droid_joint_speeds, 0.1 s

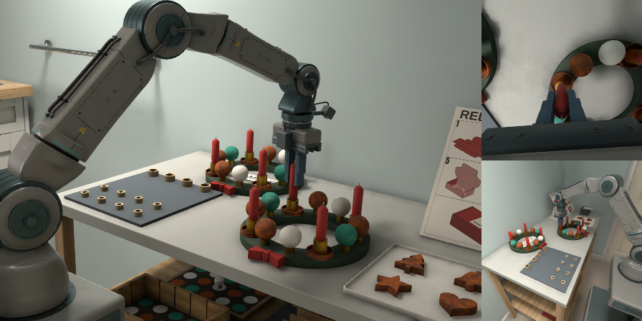R joints 18 37 -1 77 1 65 -1, 624 -193 98, 1 -1 -100, -31 -95 1, 19. Torso joints 395. Base. Camera -449 -787 491, 79 55 -28, 58 -82 3

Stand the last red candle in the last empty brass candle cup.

[0.00, 0.01, 0.00, 0.04, 0.00, -0.05, 0.00, 0.87, 0.000, 0.000, 0.000, 0.00]
